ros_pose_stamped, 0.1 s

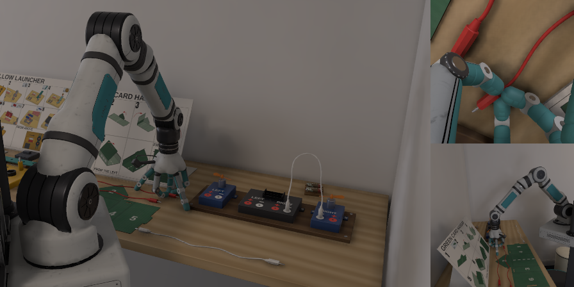R 391 438 1, -1 0 -100, 86 51 -1, 5, tips 0 -11 131, 105 -34 136, 4 5 131, -8 10 131, -106 -35 135. Base. Camera 42 -788 617, 36 87 -33, 93 -37 3
pose: {position: {x: 0.3911, y: 0.4383, z: 0.0010}, orientation: {x: -0.496, y: -0.869, z: 0.003, w: 0.001}}
gripper: {position: 0.0047}
thumb: {thumb_x: 0.0000, thumb_y: -0.0115, thumb_z: 0.1306}
index: {index_x: 0.1048, index_y: -0.0343, index_z: 0.1357}
middle: {middle_x: 0.0043, middle_y: 0.0053, middle_z: 0.1311}
ring: {ring_x: -0.0077, ring_y: 0.0102, ring_z: 0.1314}
little: {little_x: -0.1057, little_y: -0.0352, little_z: 0.1354}
base: {forward: 0.0000, left: 0.0000, turn_left: 0.000}

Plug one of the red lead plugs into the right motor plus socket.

pose: {position: {x: 0.3917, y: 0.4391, z: 0.0030}, orientation: {x: -0.495, y: -0.869, z: 0.002, w: 0.001}}
gripper: {position: 0.0000}
thumb: {thumb_x: 0.0000, thumb_y: -0.0068, thumb_z: 0.1277}
index: {index_x: 0.0995, index_y: -0.0325, index_z: 0.1392}
middle: {middle_x: 0.0013, middle_y: 0.0023, middle_z: 0.1282}
ring: {ring_x: -0.0048, ring_y: 0.0063, ring_z: 0.1283}
little: {little_x: -0.1003, little_y: -0.0321, little_z: 0.1400}
base: {forward: 0.0000, left: 0.0001, turn_left: 0.000}
